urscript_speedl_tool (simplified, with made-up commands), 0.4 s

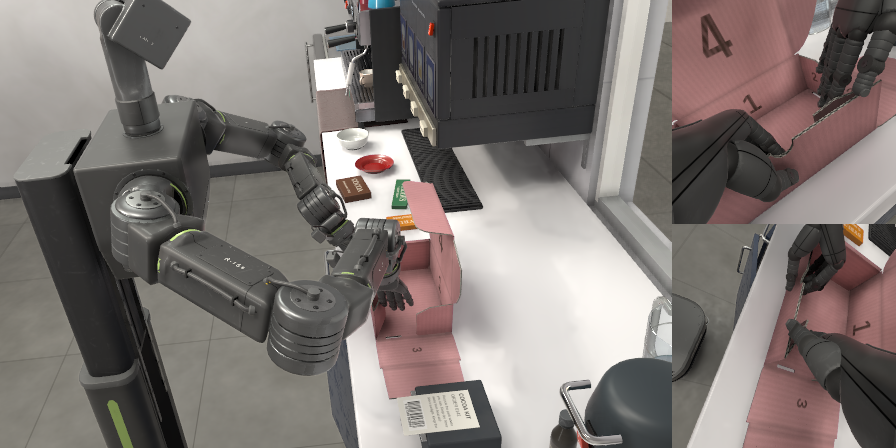R 14 769 912, -13 91 -39, 28 41 87, 23, tips 47 87 63, 22 120 83, 3 126 89, -14 119 85, -34 104 70. L 2 802 1066, -2 94 -34, -100 1 9, 0, tips 13 -34 103, 14 -44 104, 4 -44 104, -11 -42 102, -24 -43 92. Base. Camera 1725, -4 51 86, 100 8 0

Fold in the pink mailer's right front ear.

right: speedl(in_tool([-0.007, -0.130, 0.072, -0.31, 0.11, 0.38]), a=5)
right: rq_move(178)
right: set_thumb([0.000, 0.000, 0.000])
right: set_index([0.000, -0.001, 0.005])
right: set_middle([0.000, 0.000, 0.000])
right: set_ring([0.000, 0.000, 0.000])
right: set_little([0.000, 0.000, 0.000])
left: speedl(in_tool([0.001, 0.000, 0.000, 0.00, 0.00, 0.00]), a=5)
left: rq_move(255)
left: set_thumb([0.000, 0.000, 0.000])
left: set_index([0.000, 0.000, 0.000])
left: set_middle([0.000, 0.000, 0.000])
left: set_ring([0.000, 0.000, 0.000])
left: set_little([0.000, 0.000, 0.000])
set_base([0.000, 0.000, 0.000])
